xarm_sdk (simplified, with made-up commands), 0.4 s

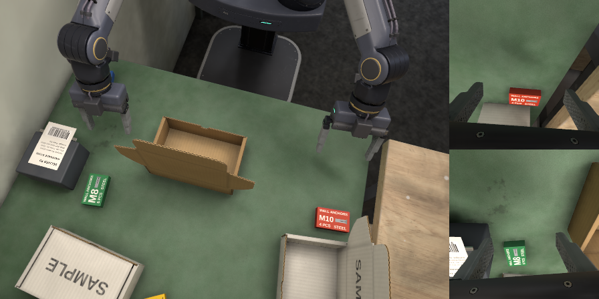R 718 -216 906, 33 6 -94, -16 99 0, 82. L 619 342 906, 45 5 -89, -12 99 -1, 106. Base. Camera 961 142 1629, -34 -9 -93, -28 96 1
right.set_servo_cartesian([717.8, -216.2, 905.8, 179.9, 19.7, -171.0])
right.set_gripper_position(631)
left.set_servo_cartesian([618.7, 341.8, 906.5, -179.6, 26.8, -173.0])
left.set_gripper_position(818)
base.move(0.0, 0.0, 0.0)

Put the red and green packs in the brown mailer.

right.set_servo_cartesian([717.9, -216.2, 906.0, 179.8, 19.7, -171.0])
left.set_servo_cartesian([610.2, 362.8, 906.1, -179.8, 25.6, -172.4])
base.move(0.1, 0.1, 0.0)
